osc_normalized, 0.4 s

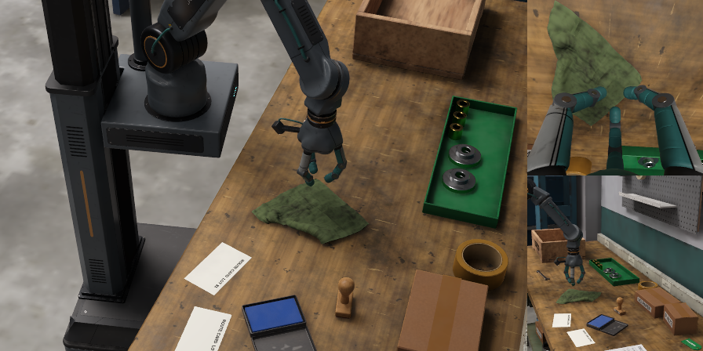R 425 -268 69, 0 0 -100, 57 82 0, 30, tips 0 -23 147, 20 11 146, -20 12 147. Camera 478 -1716 1316, -9 75 -65, 99 13 1

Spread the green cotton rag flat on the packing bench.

[-0.005, 0.016, -0.242, 0.001, 0.007, -0.026, 0.58, 0.000, 0.000, 0.000, 0.000, 0.000, 0.000, 0.000, 0.000, 0.000]
